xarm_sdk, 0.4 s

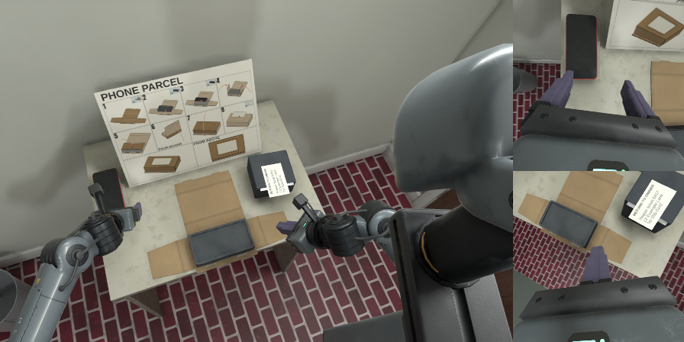R 380 17 944, 33 47 -82, 82 -57 0, 0. L 434 444 882, 56 11 -82, 19 -98 0, 84. Base. Camera 94 154 1826, 45 -7 -89, 0 -100 8
right.set_servo_cartesian([380.3, 17.3, 943.8, -179.8, -35.0, 55.1])
right.set_gripper_position(0)
left.set_servo_cartesian([433.9, 443.9, 882.1, 179.9, -35.1, 11.1])
left.set_gripper_position(756)
base.move(0.0, 0.0, 0.0)

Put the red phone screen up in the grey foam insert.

right.set_servo_cartesian([380.6, 17.3, 943.6, -179.8, -35.0, 55.0])
left.set_servo_cartesian([490.2, 497.3, 874.0, 180.3, -35.1, 20.1])
base.move(-0.1, 0.1, 0.0)
